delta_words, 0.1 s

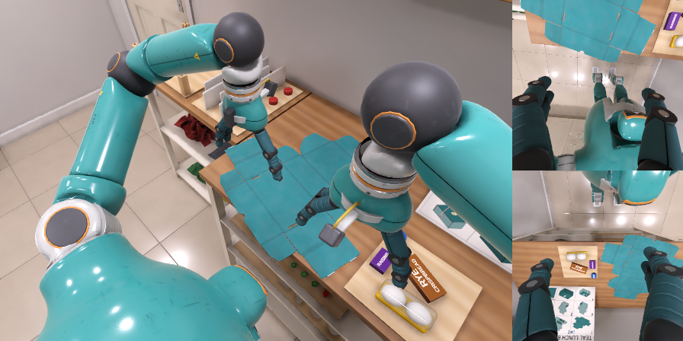R 115 393 197, 0 100 0, -74 0 68, 126, tips 0 -75 146, 12 74 147, -12 74 147. L -32 442 417, 0 100 0, 73 0 -68, 126, tips 0 75 145, 12 -74 147, -12 -74 147. Base. Camera 1646, -3 76 65, 100 4 0

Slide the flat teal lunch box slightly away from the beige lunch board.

R left 1 up 1 away 1 tipaway 0 L left 1 away 1 tipaway 0 B501522497
